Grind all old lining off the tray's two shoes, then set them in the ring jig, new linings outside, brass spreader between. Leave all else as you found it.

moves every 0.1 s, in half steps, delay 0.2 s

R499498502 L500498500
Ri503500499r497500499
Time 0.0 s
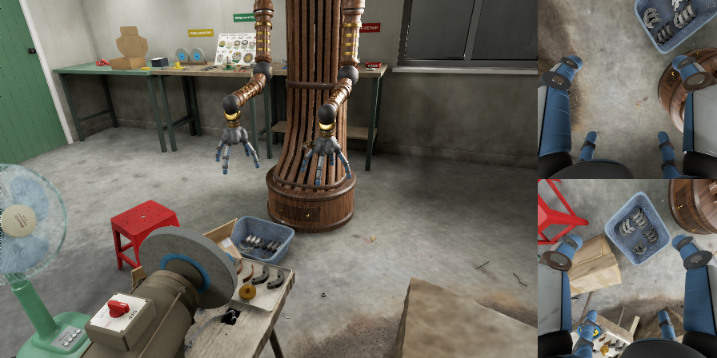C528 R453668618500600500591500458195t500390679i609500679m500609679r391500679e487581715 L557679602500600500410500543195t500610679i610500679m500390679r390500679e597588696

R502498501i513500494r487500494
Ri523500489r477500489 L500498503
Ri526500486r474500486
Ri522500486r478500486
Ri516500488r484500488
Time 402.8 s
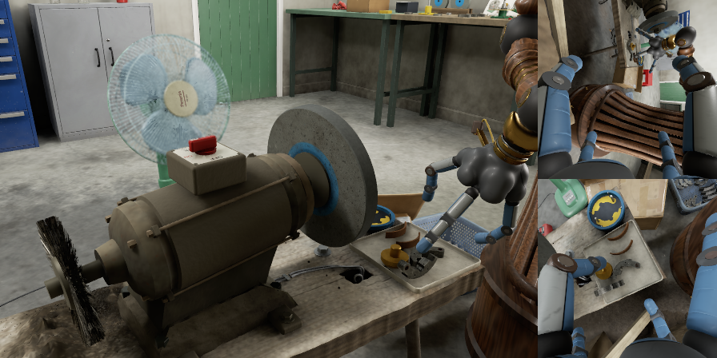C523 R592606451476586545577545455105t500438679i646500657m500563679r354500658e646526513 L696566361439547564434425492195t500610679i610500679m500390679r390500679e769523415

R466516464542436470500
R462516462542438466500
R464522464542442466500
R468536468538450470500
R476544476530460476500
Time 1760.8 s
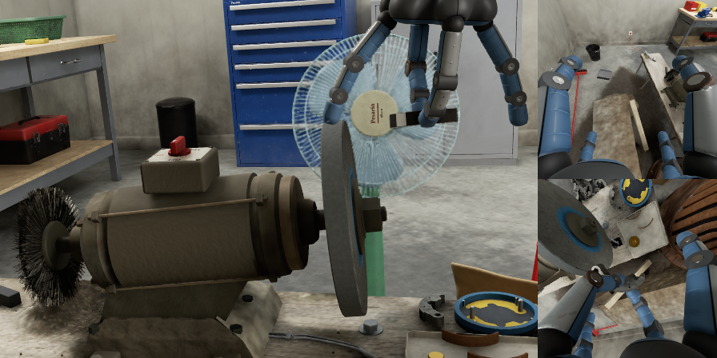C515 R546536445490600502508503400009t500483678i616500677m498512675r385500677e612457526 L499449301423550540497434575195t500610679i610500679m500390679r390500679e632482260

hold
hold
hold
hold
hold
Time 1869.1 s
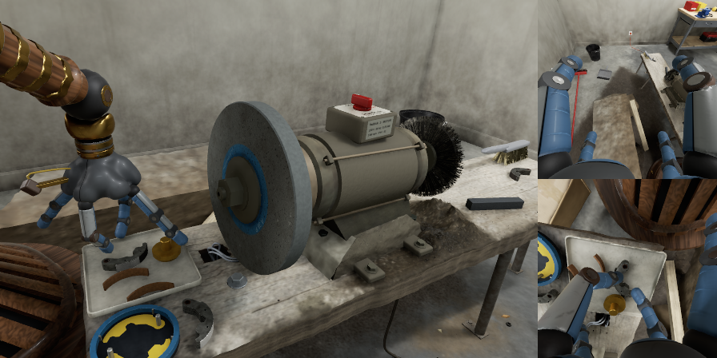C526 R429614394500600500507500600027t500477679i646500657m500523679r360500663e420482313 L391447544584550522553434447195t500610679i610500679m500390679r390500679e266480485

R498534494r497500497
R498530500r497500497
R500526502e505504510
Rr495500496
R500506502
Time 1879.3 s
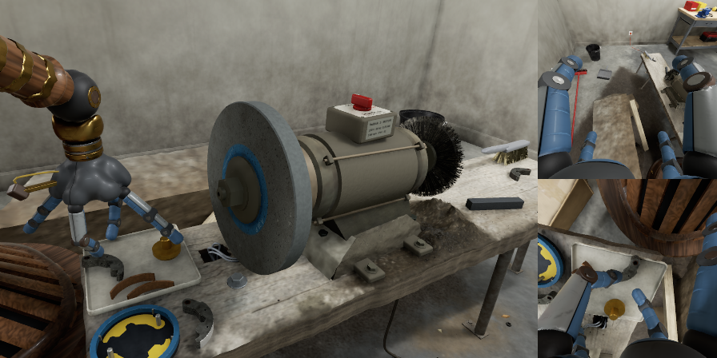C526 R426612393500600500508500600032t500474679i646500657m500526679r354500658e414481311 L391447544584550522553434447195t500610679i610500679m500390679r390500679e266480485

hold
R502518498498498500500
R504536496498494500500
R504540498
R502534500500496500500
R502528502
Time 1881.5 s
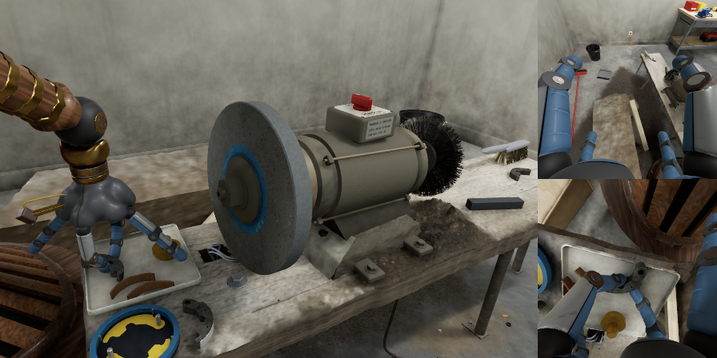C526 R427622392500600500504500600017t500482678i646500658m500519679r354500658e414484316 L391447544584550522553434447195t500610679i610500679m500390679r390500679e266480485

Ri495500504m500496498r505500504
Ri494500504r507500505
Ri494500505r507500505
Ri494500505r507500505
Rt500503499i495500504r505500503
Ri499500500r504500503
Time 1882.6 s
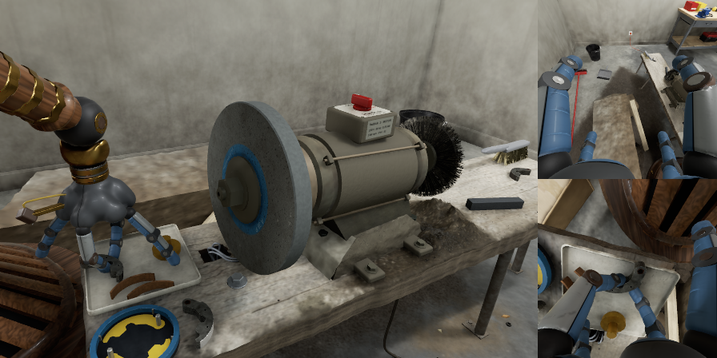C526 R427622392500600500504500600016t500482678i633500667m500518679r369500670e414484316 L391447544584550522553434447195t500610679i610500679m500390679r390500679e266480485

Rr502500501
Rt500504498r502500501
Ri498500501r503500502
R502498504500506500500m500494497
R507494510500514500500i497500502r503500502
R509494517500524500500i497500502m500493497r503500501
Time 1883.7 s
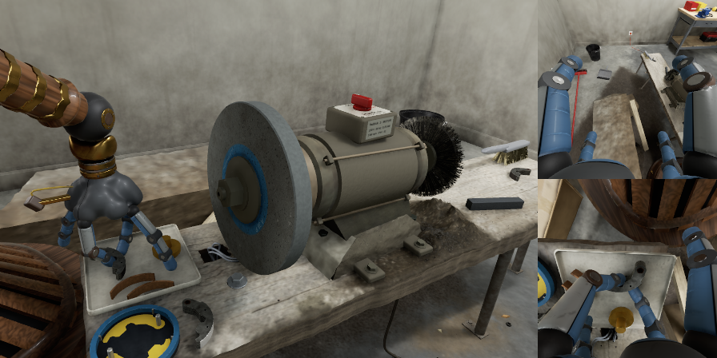C526 R430621397499600500538500592015t500482679i622500674m500517679r378500674e406487320 L391447544584550522553434447195t500610679i610500679m500390679r390500679e266480485

R502512506500510498500t500506497i496500502
hold
hold
R500502502500500500500t500504498m500494497r501500500
Rt500501499m500498499
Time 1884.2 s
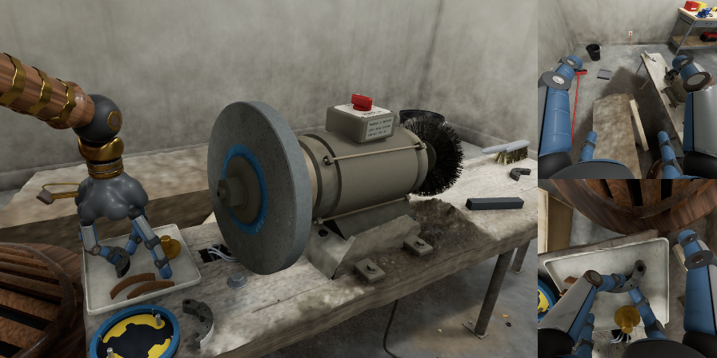C526 R431623398500600500548500588014t500483678i618500676m500517679r383500677e405488322 L391447544584550522553434447195t500610679i610500679m500390679r390500679e266480485

Rt500499500i501500500m500501500r499500500
Rt500499500
Rt500498500m500502500
Rt500498500m500503500
Rt500496500m500504500
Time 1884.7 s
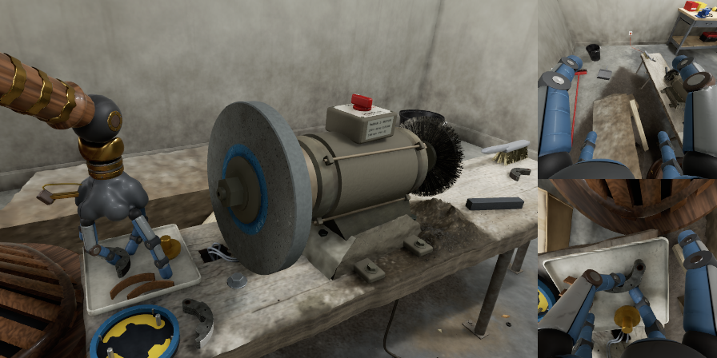C526 R431623398500600500548500588018t500480679i619500676m500519679r382500677e405488322 L391447544584550522553434447195t500610679i610500679m500390679r390500679e266480485

hold
hold
hold
Ri511500493m500501500r489500493
Ri519500488r484500491
Ri520500487m500501500r483500490
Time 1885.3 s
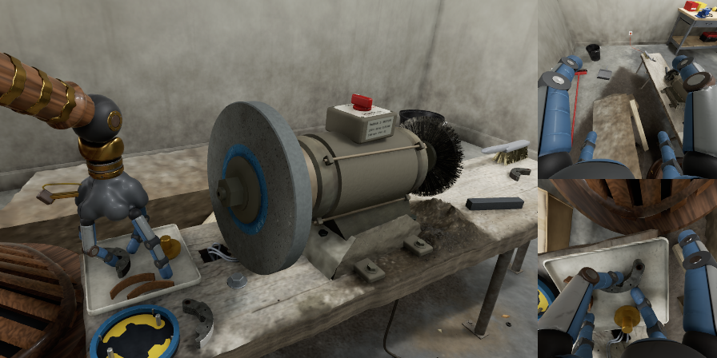C526 R431623398500600500548500588026t500477679i623500674m500522679r378500674e405488322 L391447544584550522553434447195t500610679i610500679m500390679r390500679e266480485

Ri514500490r485500490
Ri507500494r492500494
Ri506500496r494500495
Rr495500496
Rr496500496
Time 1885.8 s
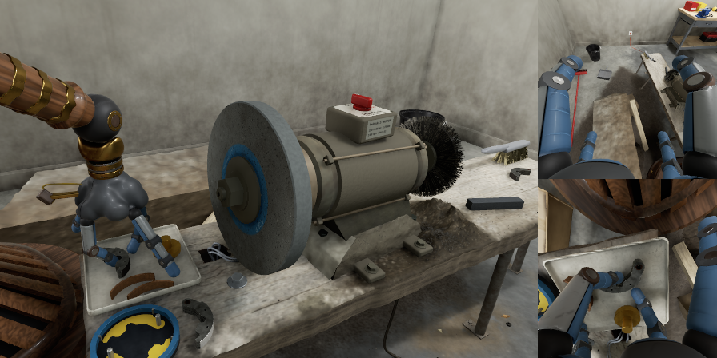C526 R431623398500600500548500588026t500477679i641500661m500523679r360500663e405488322 L391447544584550522553434447195t500610679i610500679m500390679r390500679e266480485

Rr496500496
R498502502500498500500i501500499
R498502502500486500500r498500498
R496504502498474500500i502500498r498500499
R496504504498468500500
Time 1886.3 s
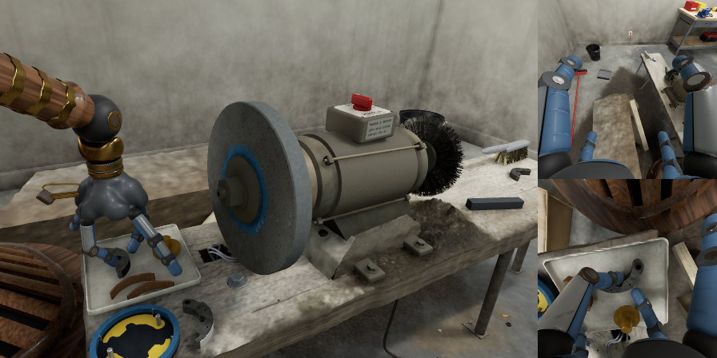C526 R431623398500600500544500590026t500477679i644500659m500523679r356500659e406488322 L391447544584550522553434447195t500610679i610500679m500390679r390500679e266480485

R496502504500466500500
R496502502500466500500
R496502502500466500500
R496502504500466500500
R498502504500470500500
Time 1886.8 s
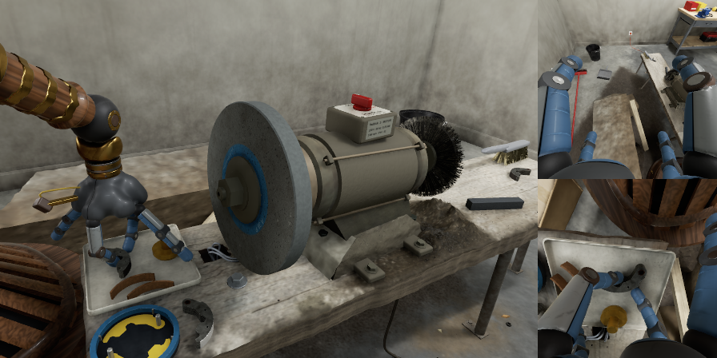C526 R430623399500600500510500599026t500477679i646500658m500523679r354500658e412487322 L391447544584550522553434447195t500610679i610500679m500390679r390500679e266480485

R498502502500482500500
hold
hold
hold
Rt500505500m500495500
hold
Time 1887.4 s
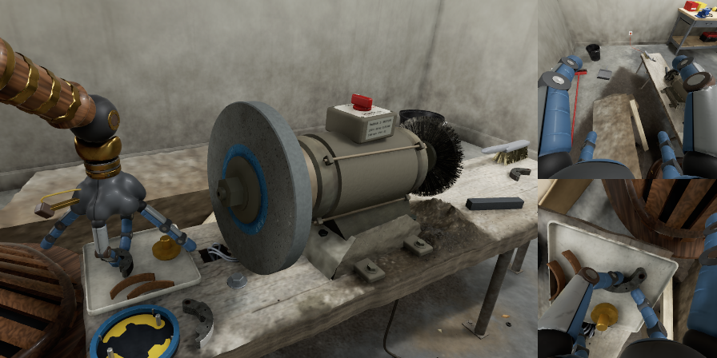C526 R430623399500600500499500600026t500477679i646500658m500523679r354500658e415487322 L391447544584550522553434447195t500610679i610500679m500390679r390500679e266480485

Rt500505500m500495500
Rt500503499m500496498
Rt500509495i495500504m500487492r503500503
Rt500515491i492500506m500478486r507500506
Rt500516490i492500506m500476485r507500506
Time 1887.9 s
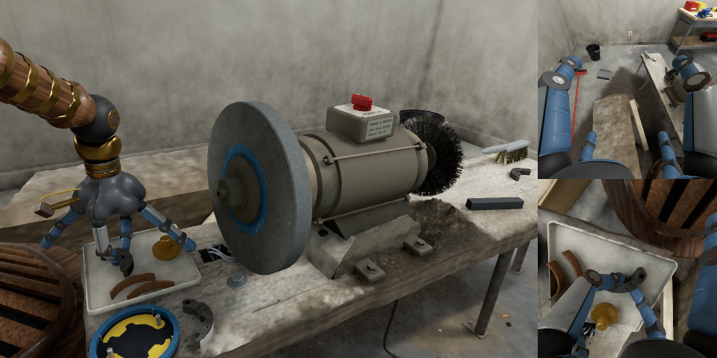C526 R430623399500600500499500600019t500481679i645500658m500520679r355500658e415487322 L391447544584550522553434447195t500610679i610500679m500390679r390500679e266480485

Ri492500506m499476486r508500506
Ri492500506r508500506
Rt500515491i492500505r508500506
Ri492500505r508500505
Ri492500505r508500505
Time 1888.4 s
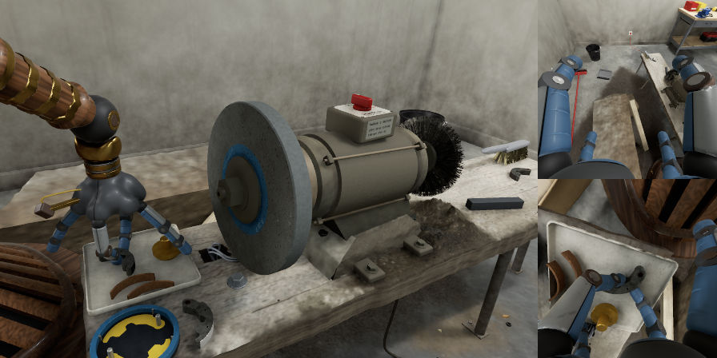C526 R430623399500600500499500600016t500482678i632500667m501518678r366500667e415487322 L391447544584550522553434447195t500610679i610500679m500390679r390500679e266480485

Ri493500504r507500504
Ri493500504r508500504
Ri493500504m497477486
Ri494500503r506500503
Ri494500503r506500503
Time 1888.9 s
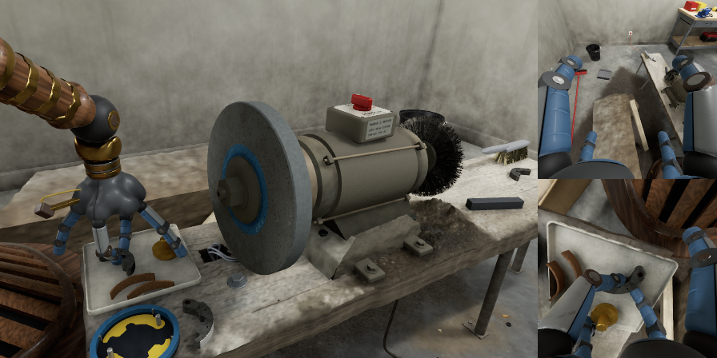C526 R430623399500600500499500600016t500482678i622500674m501518678r377500674e415487322 L391447544584550522553434447195t500610679i610500679m500390679r390500679e266480485

hold
hold
Rr505500502
hold
hold
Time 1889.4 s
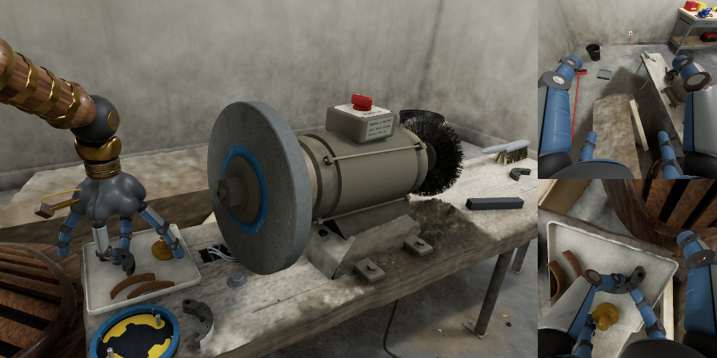C526 R430623399500600500500500600016t500482678i616500676m501518678r382500676e415487322 L391447544584550522553434447195t500610679i610500679m500390679r390500679e266480485

hold
hold
hold
R504494502
R508486501
R508472501
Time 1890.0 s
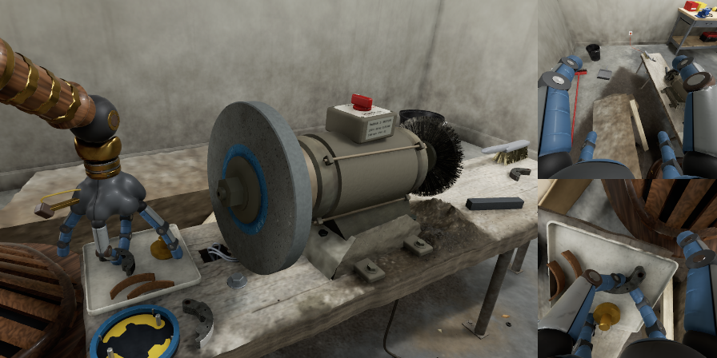C526 R430623399500600500499500600016t500482678i616500676m501518678r383500676e415487321 L391447544584550522553434447195t500610679i610500679m500390679r390500679e266480485

R504456502498498500500
R504442504498496500500e517480465
R505432508500490500500
R505412510500478500500
R505392516500466500500
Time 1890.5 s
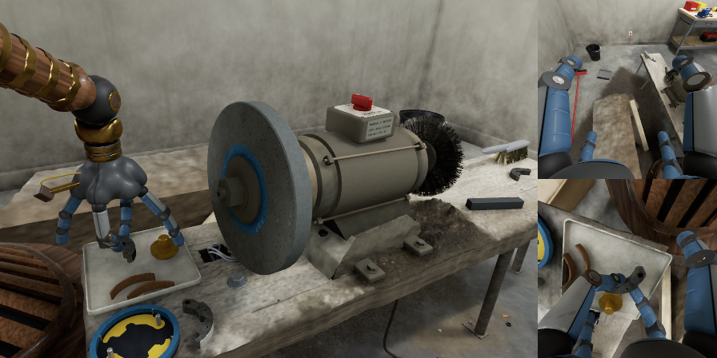C526 R432611399500600500497500600016t500482678i616500676m501518678r384500677e418483315 L391447544584550522553434447195t500610679i610500679m500390679r390500679e266480485

R507384520498462502500
R509382519498460502500e556466472
R515382519500460500500t501516491m496477487e560462474
R525386516500462498500e558462474
R535390513502464496500e556460476
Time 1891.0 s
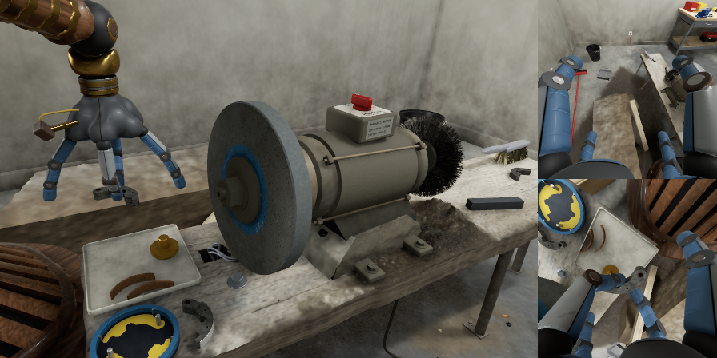C526 R434578404500600500462500592016t500482678i616500676m501518678r384500677e430475307 L391447544584550522553434447195t500610679i610500679m500390679r390500679e266480485

R545392511502464494500e558456474
R551392508501464492500e558454476
R553394508501466492500e559452478
R555394510501466492500t501516490m499478486e561448480
R551400510501468492500e557448482
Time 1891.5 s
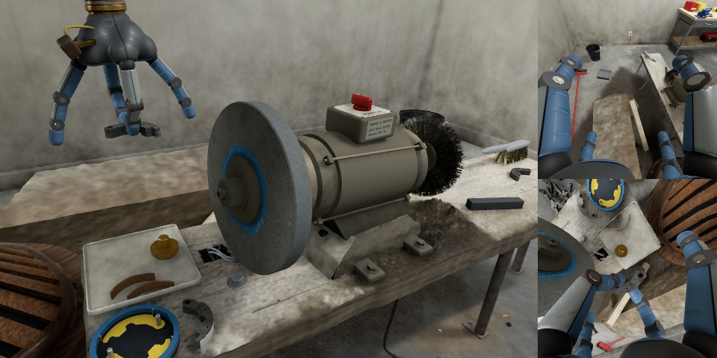C526 R445550405505600503436501577016t500482678i616500676m499518678r384500677e446465302 L391447544584550522553434447195t500610679i610500679m500390679r390500679e266480485

R531440508502480496500
R510482505500494498500
R500500504
hold
hold
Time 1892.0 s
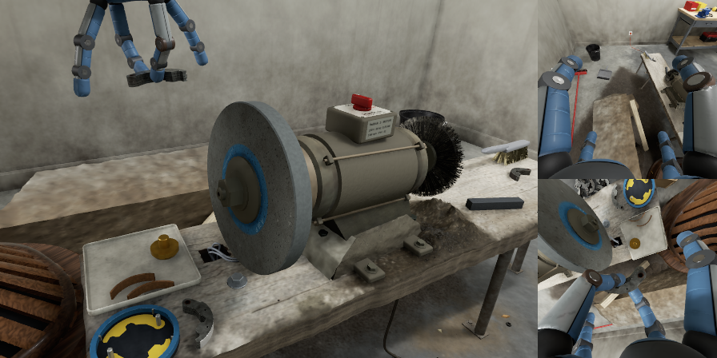C526 R454533407508600505423503563016t500482678i616500676m499518678r384500677e454459302 L391447544584550522553434447195t500610679i610500679m500390679r390500679e266480485

R500502502
R500504502
R500504502
hold
hold
R509514519498526506500
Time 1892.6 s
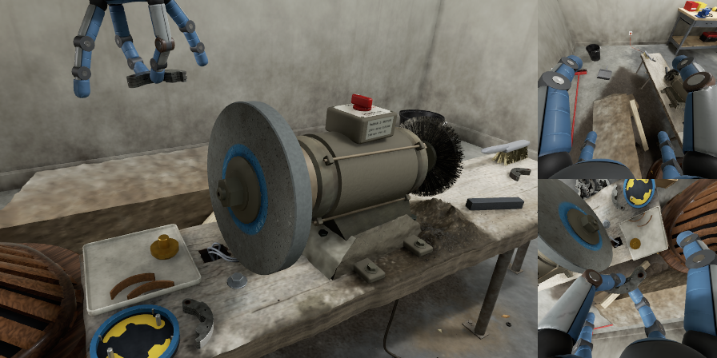C526 R454534406508600505423503564016t500482678i616500676m499518678r384500677e454459302 L391447544584550522553434447195t500610679i610500679m500390679r390500679e266480485

R521526537497552510500m500478487
R525532542495562510500
R525532540493562511500
R525532540491562509500e454558559
R527534538490560507500e460550561
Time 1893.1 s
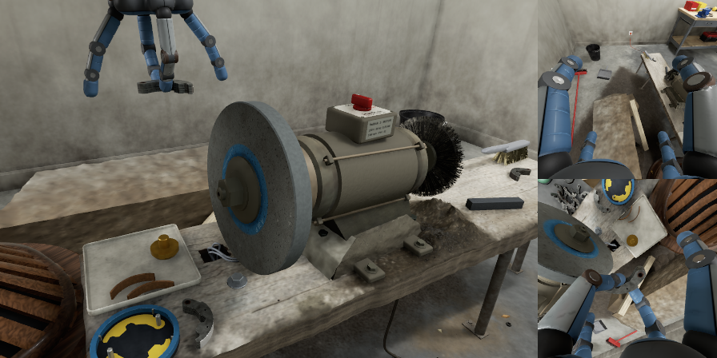C526 R458540414500600500456501590016t500482678i616500676m500518678r384500677e443474313 L391447544584550522553434447195t500610679i610500679m500390679r390500679e266480485

R534538524492548505500
R538544503494532502500
R541542485498516500500
R538538477
R531530480
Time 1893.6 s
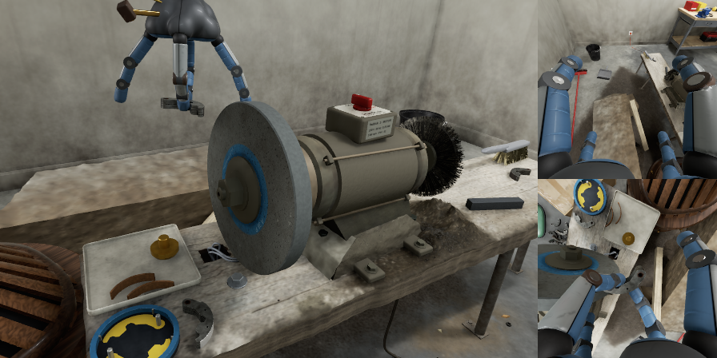C526 R467551417494600494493505600016t500482678i616500676m500518678r384500677e436483325 L391447544584550522553434447195t500610679i610500679m500390679r390500679e266480485

R521522486
R512512493
hold
hold
hold
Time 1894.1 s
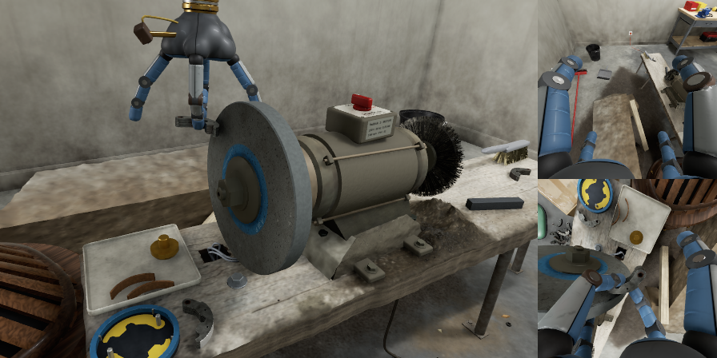C526 R472556413494600495493505600016t500482678i616500676m500518678r384500677e436482323 L391447544584550522553434447195t500610679i610500679m500390679r390500679e266480485

hold
hold
R498498504
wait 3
R504500506
R507502508
R506502506
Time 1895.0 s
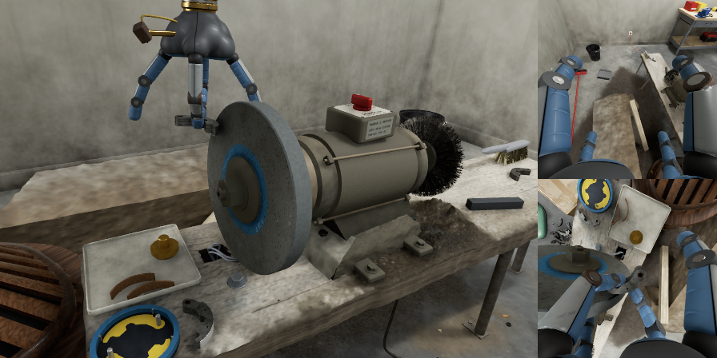C526 R472555413494600495493505600016t500482678i616500676m500518678r384500677e437482323 L391447544584550522553434447195t500610679i610500679m500390679r390500679e266480485

hold
hold
hold
R502500504
hold
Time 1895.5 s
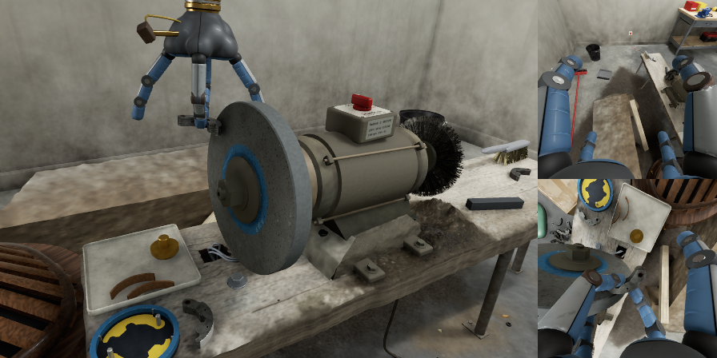C526 R473555414494600495493505600016t500482678i616500676m500518678r384500677e437482324 L391447544584550522553434447195t500610679i610500679m500390679r390500679e266480485

R502502504
hold
hold
R502500504
hold
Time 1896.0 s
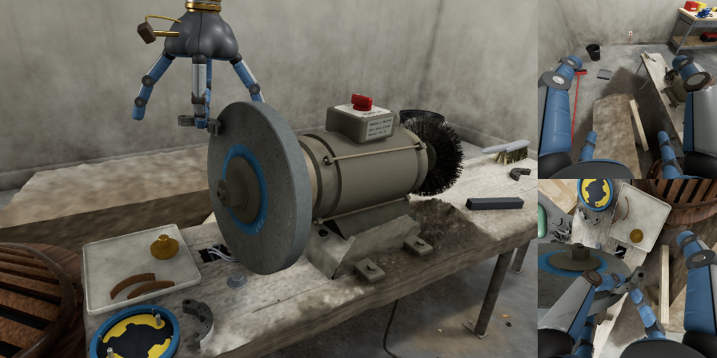C526 R473555414494600495493505600016t500481678i616500676m500518678r384500677e437482324 L391447544584550522553434447195t500610679i610500679m500390679r390500679e266480485

hold
R504500504
hold
R504500504
hold
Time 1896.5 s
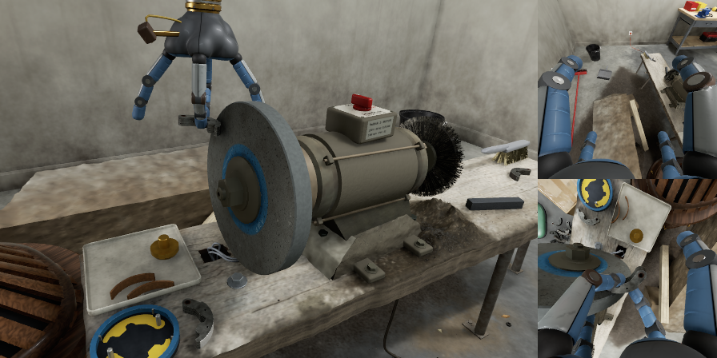C526 R474555415494600495493505600016t500481678i616500676m499518678r384500677e437482325 L391447544584550522553434447195t500610679i610500679m500390679r390500679e266480485

hold
R506502504
hold
R506500504m502478487
R508500503
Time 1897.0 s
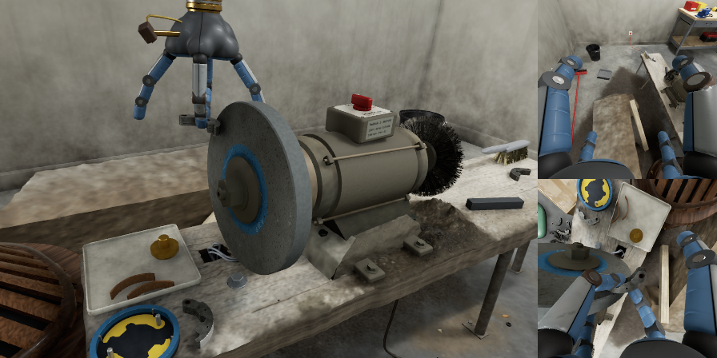C526 R474555415494600495493505600016t500481678i616500676m498518678r384500677e437483325 L391447544584550522553434447195t500610679i610500679m500390679r390500679e266480485

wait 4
R506502504
hold
R508502505
hold
hold
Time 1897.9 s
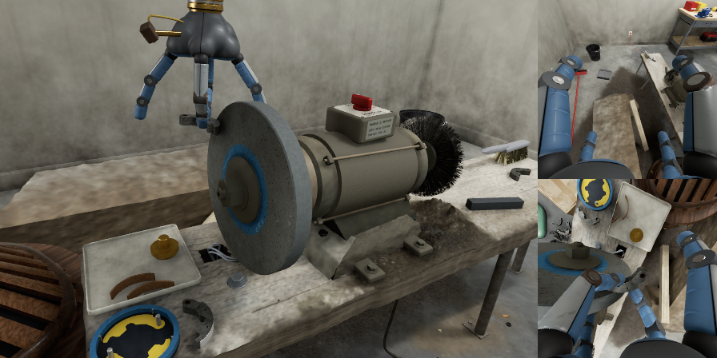C526 R474555415494600495493505600017t500481678i616500676m500517678r384500677e437483325 L391447544584550522553434447195t500610679i610500679m500390679r390500679e266480485

hold
hold
R508502505
R510502505
hold
Rt500517490m500478486
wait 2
R504502502
R500500498
R496500496
